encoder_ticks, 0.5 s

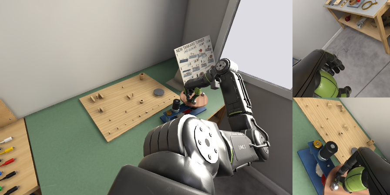R joints -49 33 96 89 83 -95 -53, 29 -665 122, -1 0 -100, 99 -14 -1, 0, tips 16 40 124, 17 50 125, 7 44 71, -10 40 63, -21 39 57. L joints -47 59 93 131 68 -109 41, 221 532 284, 1 1 -100, -71 -71 -1, 41, tips 15 -19 124, 21 -75 125, 4 -75 125, -13 -75 121, -28 -76 109. Torso joints 463. Base. Head -70 40. Camera 47 -80 592, 26 -72 -64, -94 -34 0
1493,2419,3144,3064,2992,972,1450,0,16,40,124,17,50,125,7,44,71,-10,40,63,-21,39,57,1509,2718,3105,3543,2821,806,2514,41,15,-19,124,21,-75,125,4,-75,125,-13,-75,121,-28,-76,109,463,0,0,2048,1253,2503

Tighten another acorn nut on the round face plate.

1481,2435,3148,3023,3027,936,1361,0,15,44,123,18,46,124,7,44,66,-10,41,59,-21,40,54,1509,2717,3105,3543,2821,806,2514,40,15,-19,124,21,-75,125,4,-75,125,-12,-75,121,-28,-77,109,463,0,0,2048,1253,2503
